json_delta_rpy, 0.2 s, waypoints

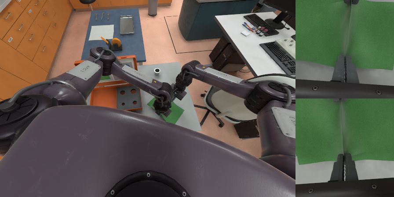R 448 -58 836, -19 8 -98, 39 92 1, 3. L 342 -11 836, 19 -9 -98, -39 -92 0, 2. Base. Head 18 65. Camera 115 18 1498, 39 13 -91, 31 -95 0

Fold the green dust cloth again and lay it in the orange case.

{"right": {"position": {"x": -1.7, "y": 5.0, "z": 41.3}, "rotation": {"roll": -0.1, "pitch": 0.5, "yaw": -0.5}, "grip": 0.02}, "left": {"position": {"x": -0.6, "y": 4.3, "z": 40.4}, "rotation": {"roll": 0.0, "pitch": 0.0, "yaw": -0.5}, "grip": 0.00}, "base": {"forward": 0.0, "left": -0.2, "turn_left": 0.0}}
